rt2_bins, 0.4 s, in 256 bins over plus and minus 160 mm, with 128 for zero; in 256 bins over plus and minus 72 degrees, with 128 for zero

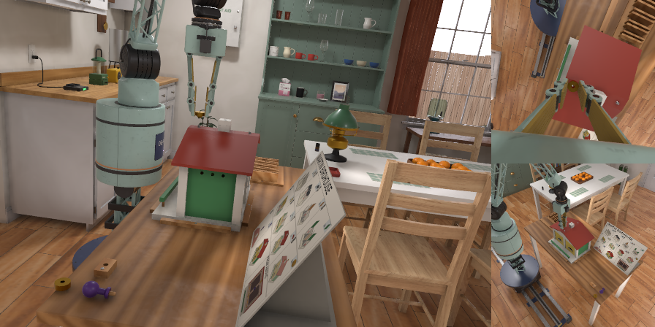R 385 -466 303, 0 0 -100, 98 20 0, 28. Base. Camera 597 -1664 496, -4 96 -28, 99 8 11

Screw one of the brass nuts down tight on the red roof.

0 130 117 116 128 128 128 225 128 128 128
